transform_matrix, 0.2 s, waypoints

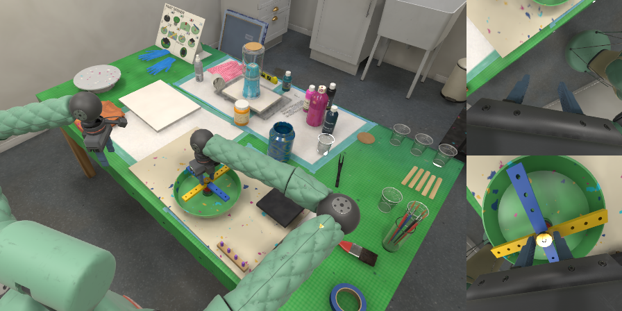R 673 4 128, 0 0 -100, 87 -49 0, 37. L 497 281 317, 0 -1 -100, -92 -39 0, 57. Base. Camera 8 -401 1061, 64 28 -72, 40 -92 0
right matrix: 0.490 0.872 0.004 0.673 0.872 -0.490 -0.001 0.004 0.001 0.004 -1.000 0.128; gripper: 0.037
left matrix: 0.393 -0.920 0.002 0.497 -0.920 -0.393 -0.006 0.281 0.006 0.001 -1.000 0.317; gripper: 0.057
base: 0.000 0.000 0.000

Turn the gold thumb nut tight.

right matrix: 0.054 0.999 0.006 0.672 0.999 -0.054 -0.004 0.003 -0.004 0.006 -1.000 0.127
left matrix: 0.393 -0.920 0.002 0.497 -0.920 -0.393 -0.004 0.280 0.005 0.000 -1.000 0.317
